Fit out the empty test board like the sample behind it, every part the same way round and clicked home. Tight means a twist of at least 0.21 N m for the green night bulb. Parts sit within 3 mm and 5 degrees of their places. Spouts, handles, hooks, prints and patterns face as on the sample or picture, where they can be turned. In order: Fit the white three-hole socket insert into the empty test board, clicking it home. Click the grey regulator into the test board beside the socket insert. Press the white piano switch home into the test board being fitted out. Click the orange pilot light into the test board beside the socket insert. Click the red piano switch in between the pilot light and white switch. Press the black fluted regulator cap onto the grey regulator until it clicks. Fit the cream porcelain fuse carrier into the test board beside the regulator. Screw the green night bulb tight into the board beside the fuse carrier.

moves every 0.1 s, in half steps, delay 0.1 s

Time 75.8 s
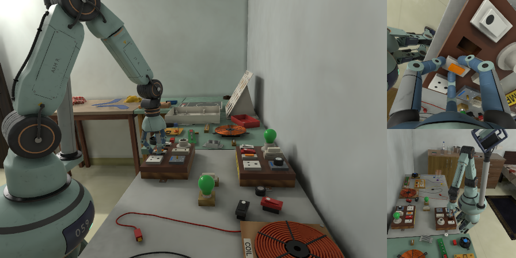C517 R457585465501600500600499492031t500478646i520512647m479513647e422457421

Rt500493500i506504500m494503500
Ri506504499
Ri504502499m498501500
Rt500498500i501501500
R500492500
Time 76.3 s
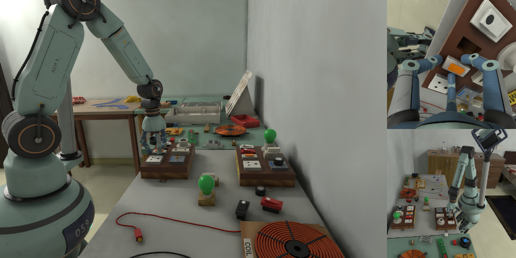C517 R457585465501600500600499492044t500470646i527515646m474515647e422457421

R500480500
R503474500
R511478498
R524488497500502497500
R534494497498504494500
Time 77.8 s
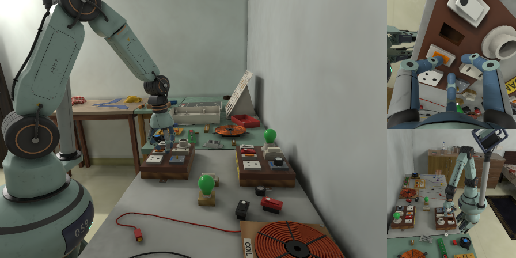C517 R466582464504600500599496490042t500474643i526516647m474515647e424458420

Rt500493506
R506528500498502494500t500492506
Rt500491506
Rt500490506
R506522500t500486506i502501500m498501500
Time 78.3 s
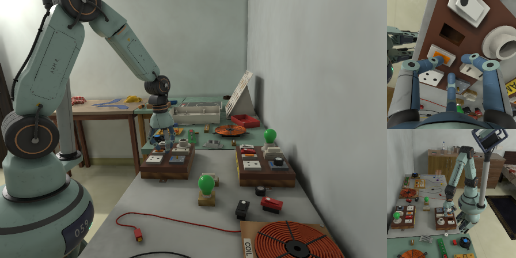C517 R466582464503600500599497490042t500474645i526516647m474515647e424458420

R506510500t500485505
R513496491498496494500t500485505
R526480478498486494500t500485503
R543472458499472496500
R564478439499458498500t500504498
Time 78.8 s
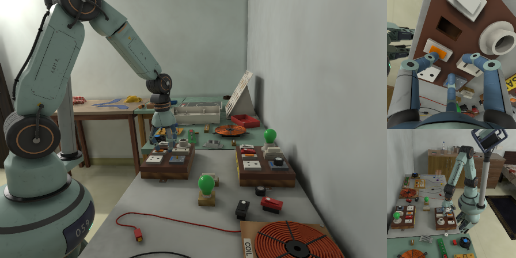C517 R472578459505600499600495501055t500458650i528517647m472516647e423457416

R576490429497446500500t500509497
R580498428497438500500t500509497
R576500432497434500500
R571500433496432501500
R565502438496434501500
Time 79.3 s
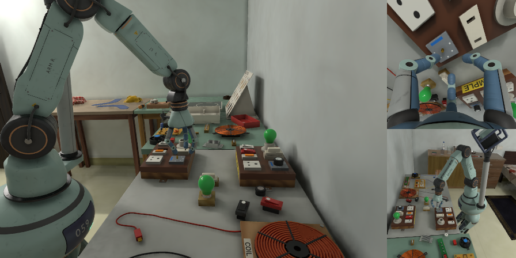C517 R490577441504600500586497550049t500467647i528517647m472516647e430459410

R564502442497434500500
R564502442497432500500
R562500443497434500500
R559500443496432501500
R561502445497432500500
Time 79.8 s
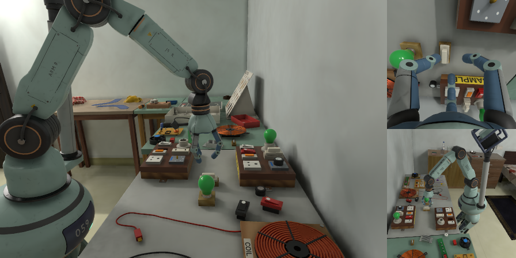C517 R507576425503600499540499591049t500467647i528517647m472516647e439464406

R561502445498434501500
R561502442498432501500
R561500442497432500500
R564500442497434500500
R567502439498432501500
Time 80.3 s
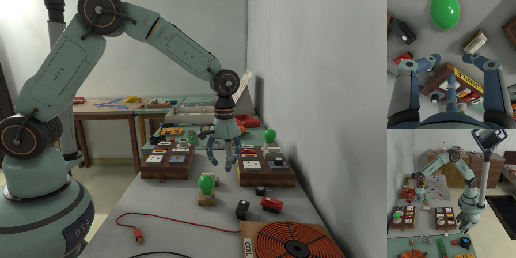C517 R526576407501600499472501596049t500467647i528517647m472516647e450472401

R568504435500432500500
R571508433500434500500
R573512431500438500500
R571522435500444500500
R562532443499454498500
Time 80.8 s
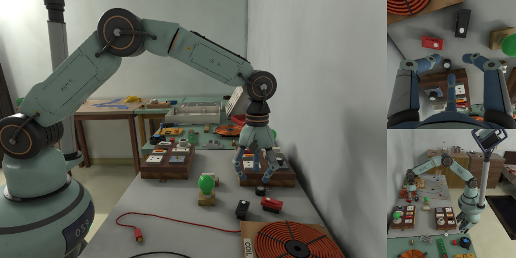C517 R543578390500600500426500567049t500467647i528517647m472516647e464489393

R542536460499468498500
R520532480499480498500
R506520492499490498500
R502508499
hold
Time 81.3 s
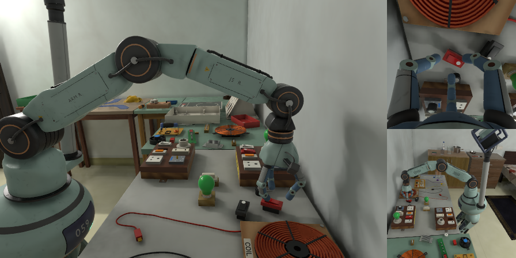C517 R551586383500600499413500549049t500467647i528517647m472516647e469498390

hold
hold
hold
R500512500
R500524500
R500530500
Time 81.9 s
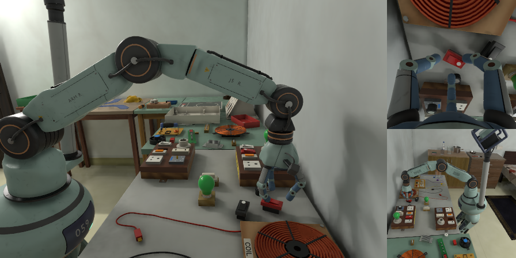C517 R551588383500600499413500549049t500467647i528517647m472516647e469499390

R499528498
R499518498
R500508500
R500504500
hold
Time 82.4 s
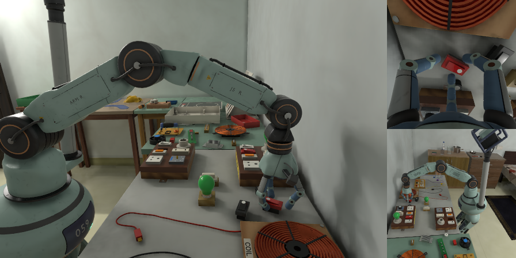C517 R551593383500600499413500549049t500467647i528517647m472516647e470500390

hold
hold
Rt500512500i489493500m511494500
hold
Rt500512500i489493500m511494500
Rt500503499i496498498m504498498
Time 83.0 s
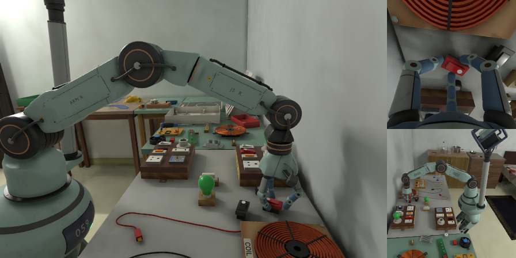C517 R551593383500600499413500549032t500477647i521512648m479512647e470500390

Rt500506497i491495495m508495495
Rt500510495i486492492m514492492
R500492500t500510495
R500480500i487493494m513493494
R498458504500498500500
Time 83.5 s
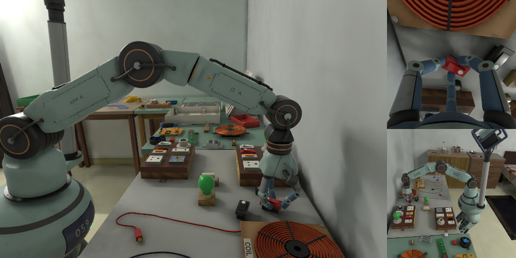C517 R551592383500600499413500549029t500478646i520511646m480511646e470499390

R492434512
R475424527500496500500
R456428547500494500500
R440446562500492500500
R431464570501492502500
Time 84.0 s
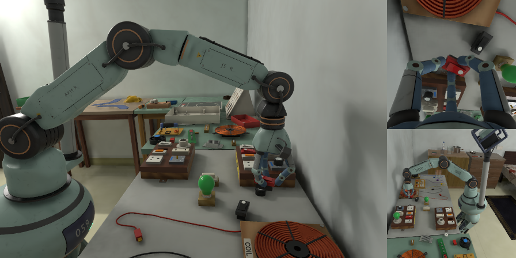C517 R542574393501600499411501545029t500478646i520511646m480511646e460483395

R428480573501492502500
R428490576501490502500
R425496578501490502500
R425500578500490503500
R425500576498490501500
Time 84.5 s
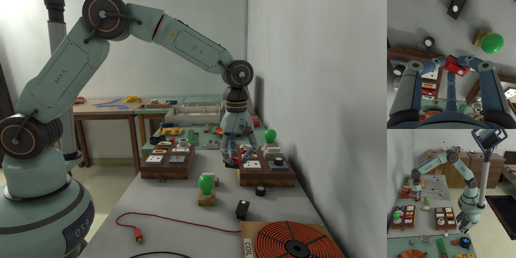C517 R524571412501600499407501537029t500478646i520511646m480511646e446469403

R428500576500488500500
R427498577501488502500
R425498576501490502500
R427500574501490502500
R427500577501488502500i487494494m513494494
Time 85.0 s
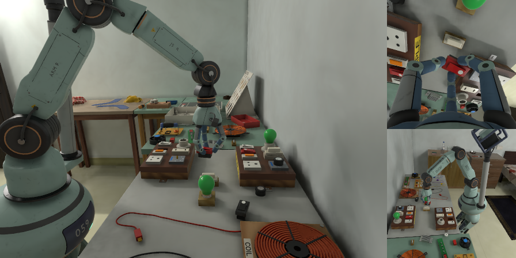C517 R504571433501600499404501528029t500478646i520511646m480511646e434461409

R428500576501490502500
R427500577501490502500
R425500576501490502500
R425500576501490502500
R428502576501492502500
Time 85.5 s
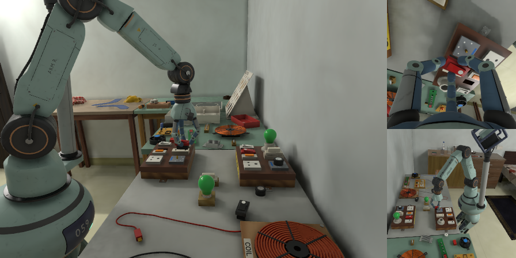C517 R484571454501600499402501518029t500479646i520511646m480511646e425458415

R427508577501492502500
R430516572501494502500
R439526564501494502500
R454532548
R474530525501498502500
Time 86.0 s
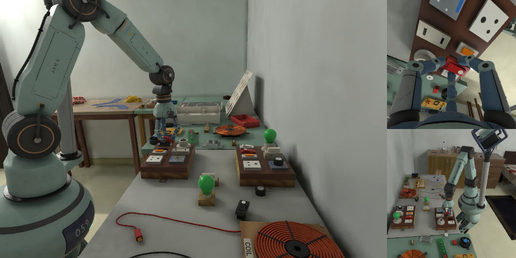C517 R465576474501600499401501511029t500479646i520511646m480511646e423459423

R491520508
R498508501
R500502500
hold
hold
hold
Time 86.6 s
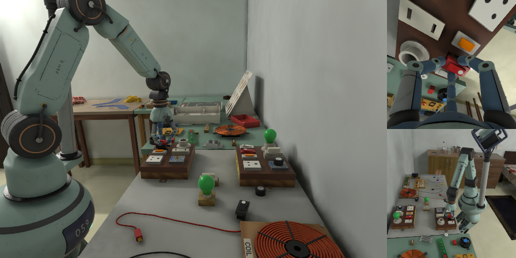C517 R463579476500600500401500511029t500479646i520511646m480511646e424459425

R503506500
R504512502
R503516500497500500500
R502514499
R500514500500500500500
R500514500t500508497i486495494m514494494
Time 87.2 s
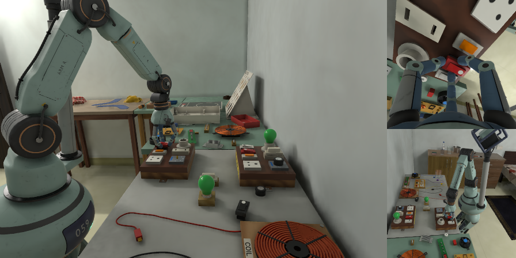C517 R464582476500600499401500511029t500479646i520511646m480511646e426461427

R500512500
R500508500
R500504500
hold
hold
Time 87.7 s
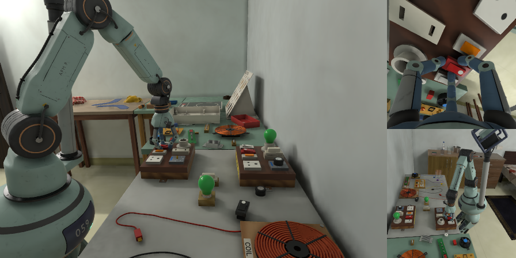C517 R464585476500600499401500511029t500478646i519511646m480511646e426462428

Rt500504498i493497497m507497497
Rt500499500i499500500m501500500
Rt500498500i502501500m498501500
Rt500496500i503502500m497502500
Ri503502500m497502500
hold
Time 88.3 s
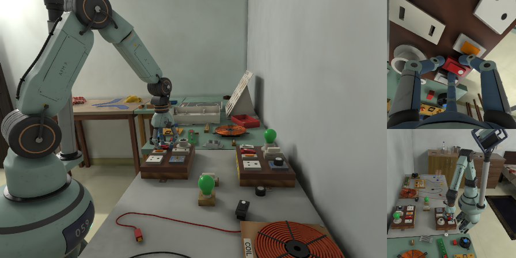C517 R464585476500600499401500511035t500475646i523513647m478513646e426462428

Rt500499500
Rm497501500
R500494500i502501500m497502500
R500482500m496502500
R496476501t500499500m498501500
R489480502500500503500m500500501
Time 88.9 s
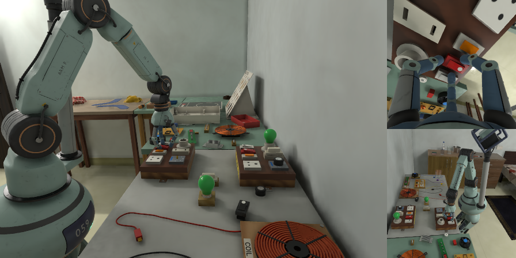C517 R463581476500600499401500511041t500473646i525514647m474515646e425460426

R479488503501500504500t500498501
R469494503501500504500m501499500
R464500502501498507500
R466504503
R477508504501500504500
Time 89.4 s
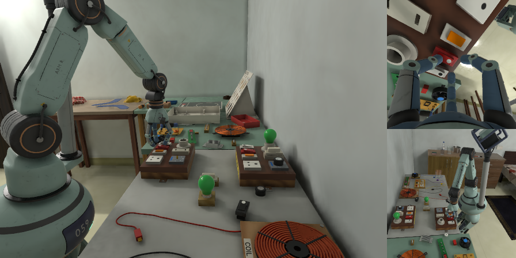C517 R456580476496600500401496510041t500471647i525514647m475514646e422459425

R490514501
R499518498
R499524498
R499528498t500498501
R497532500
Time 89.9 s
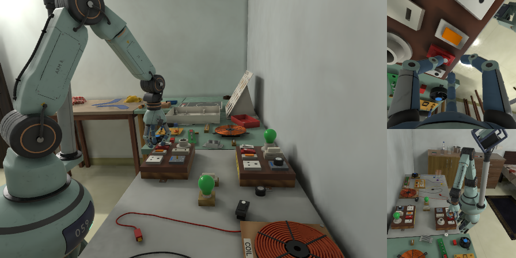C517 R455582477497600501401497510038t500475644i525514647m476514646e422459426

R496532498t500495503
R494528500t500494504
Rt500492505
Rt500491506
Rt500490506
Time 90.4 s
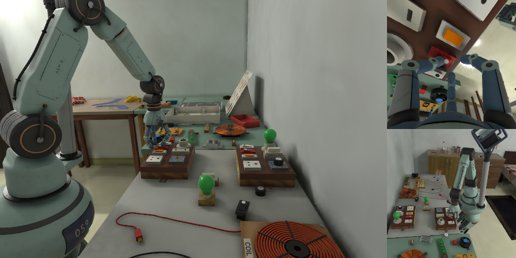C517 R455582477498600501401498510038t500475643i525514647m476514646e422459426

R494522500t500493504i498498500m502499500
R494510500t500499502i493496498m507496498
R506494492499502508500t500504499i488493495m512493495
R524478479500508506500t500498502i502501501m498501501
R549470462500516503500i506503502
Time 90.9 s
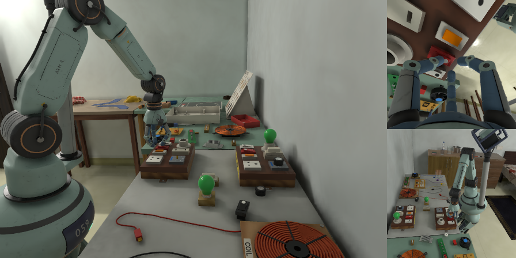C517 R457580475496600500401496513026t500476645i517510644m483510644e422459424

R570478447498524501500t500496502
R581492440498532501500
R584498438497536500500i501501500m499501500
R585500436496540498500
R585500436497542497500
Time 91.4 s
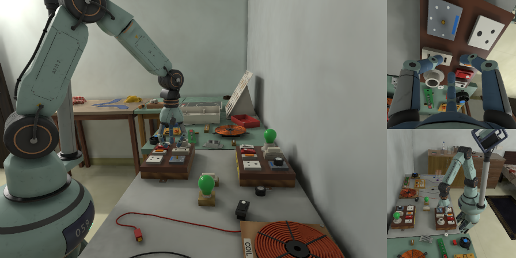C517 R478577458495600500409495542040t500472647i524514647m476514647e429460417

R584500438497544497500
R582500436497548497500
R582500439497548497500
R585502436496550498500
R585502436496550498500
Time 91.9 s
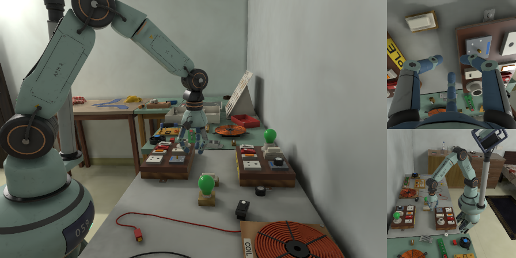C517 R501577441496600500437497578040t500472647i524514647m476514647e439465412

R581502438497548497500
R582500436497548497500
R582500436497548497500
R584502438497546497500
R584504438497544497500
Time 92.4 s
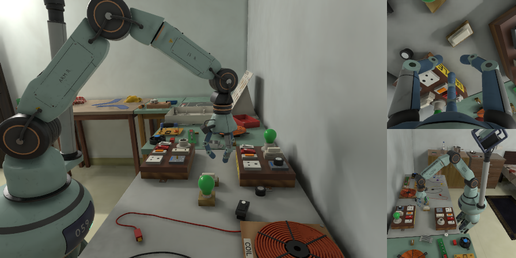C517 R524577423498600500478500597040t500472647i524514647m476514647e451474407

R584510438499540496500
R582516436499536496500
R573526444499532498500
R561540455499526498500
R542544469500520497500
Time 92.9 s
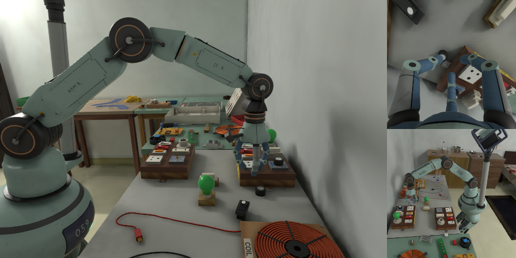C517 R544582407499600499511501599040t500472647i524514647m476514647e464490401

R520536483500512497500
R506522495
R500510500499502498500
hold
hold
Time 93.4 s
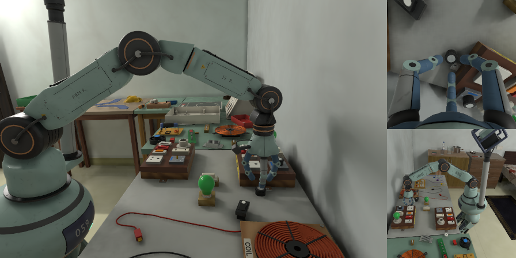C517 R547588405500600499517501599040t500472647i524514647m476514647e467494401

R500500500
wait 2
R500514500
R499526498
R499530498
R500526500
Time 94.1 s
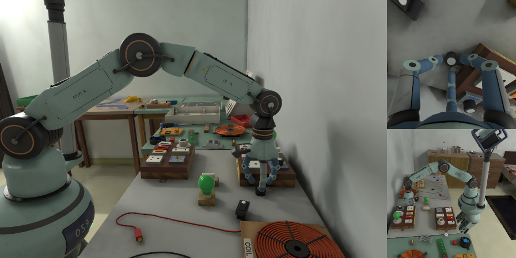C517 R547592405500600499517501599040t500472647i524514647m476514647e468495400

R500520500
R500510500
hold
R500500500
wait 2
Rt500506500i491495500m504497500
hold
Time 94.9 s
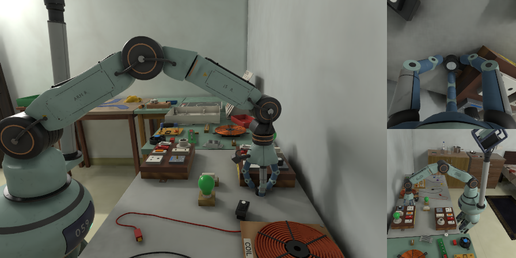C517 R547595405500600499517501599040t500472647i524514647m476514647e468496401

Rt500506500i495497500m505497500
Rt500506500i497498500m505497500
Rt500502499i498499499m502499499
Rt500504498i493496497m505497497
Rt500507496i488493494m509494495
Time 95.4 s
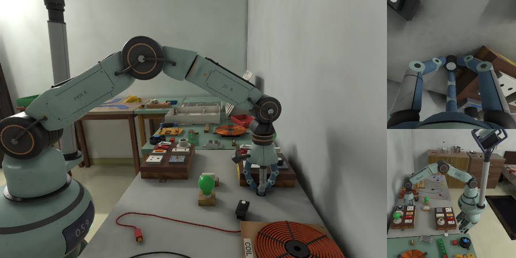C517 R547595405500600499517501599028t500478647i518510647m480512647e468496401

Rt500509496i487493494m511493495
R500494500i488493494
R500482500i489494495
R497458503
R491432505500498500500m511494495
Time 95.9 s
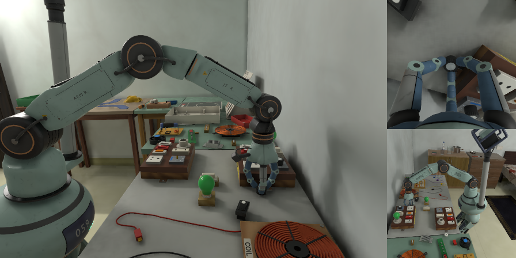C517 R547592405500600499517501599025t500479646i516510646m480511646e467494401

R476418513
R456418525
R436430537501498502500
R425450544
R416470549498498501500
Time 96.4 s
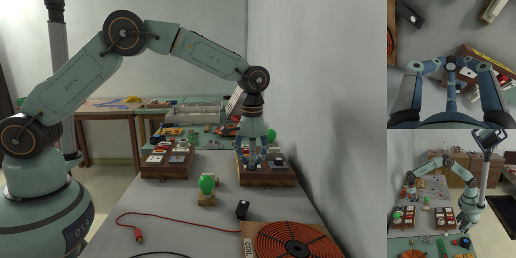C517 R535572411501600500515500599025t500479646i516510646m480511646e453476403

R411484551498498501500
R407492552501496502500
R407496552
R406498553
R408500553500498503500
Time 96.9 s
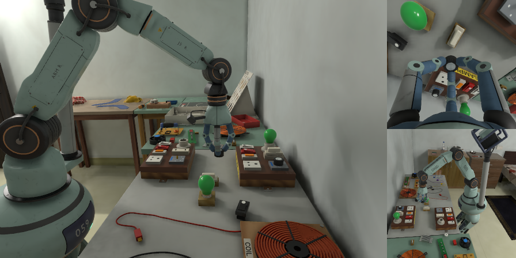C517 R511569426501600499513500599025t500479646i516510646m480511646e436462407

R408502553
R408506553501498502500
R411510551
R420516545501498502500
R440522534
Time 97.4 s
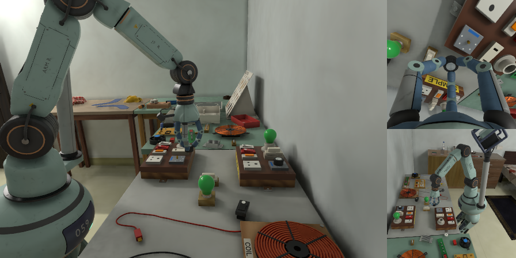C517 R486571440501600500511500599025t500479646i516510646m480511646e424456409

R465524520
R485518507
R497510503
hold
R500500500
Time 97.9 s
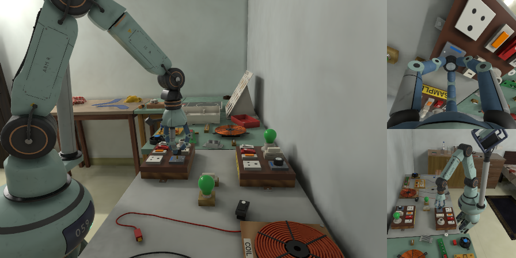C517 R479575444500600500511500599025t500479646i516510646m480511646e424456410

hold
hold
R500504500
R497510500
R497512500
R498512501
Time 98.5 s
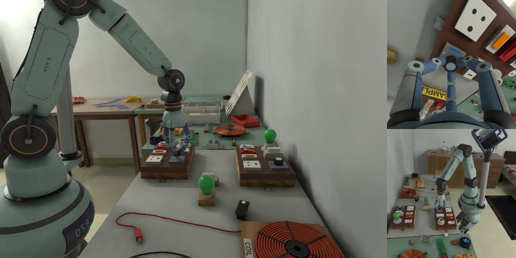C517 R479577444500600500511500599025t500479646i516510646m480511646e425456411

R500512500
R500512500
R500510500
R500506500
hold
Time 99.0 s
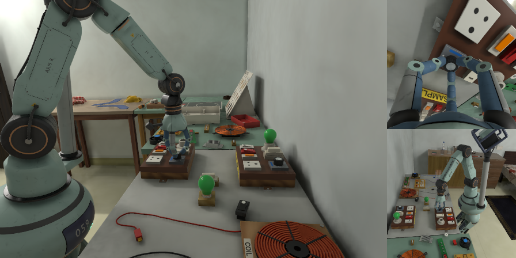C517 R479580445500600500511500599025t500479646i516510646m480511646e426457412

hold
Rt500506498i492495496m509496497
R500502500t500502499i497498499m503499499
Rt500499500i501501500m499500500
Rt500497500i503502500m497501500
Rt500495500i504503500m496502500
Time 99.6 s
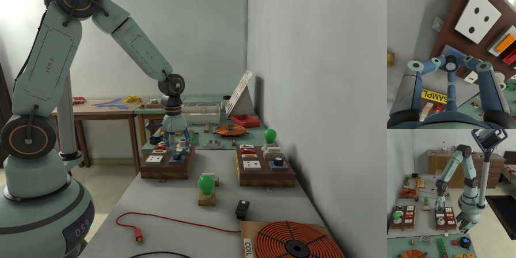C517 R479580444500600500511500599030t500476646i518511647m478512647e426457412

Rt500494500i508504500m494503500
Rt500496500i506503500m497502500
Rm499501500
R500498500
R500488500
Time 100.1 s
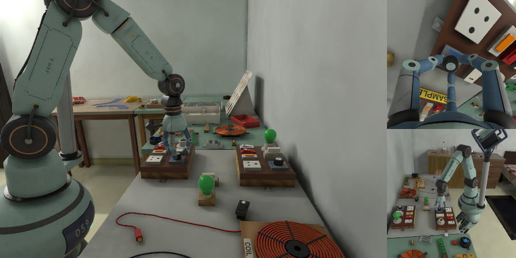C517 R479580444500600500511500599041t500472647i525514647m475514647e426457412

R500480500
R501482504502498499500
R502488511503498500500
R503494519504500502500
R504498526506502500500
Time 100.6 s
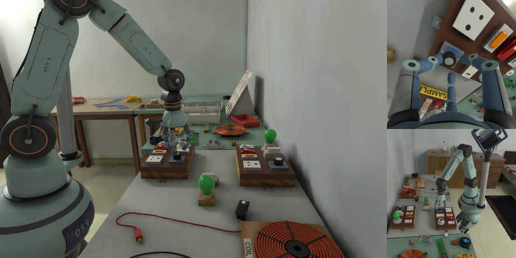C517 R479576447500600502510498599041t500472647i525514647m475514647e425457411

R504502526506500498500
R504506520504500499500
R502512511503500500500
R503516503
R500520497
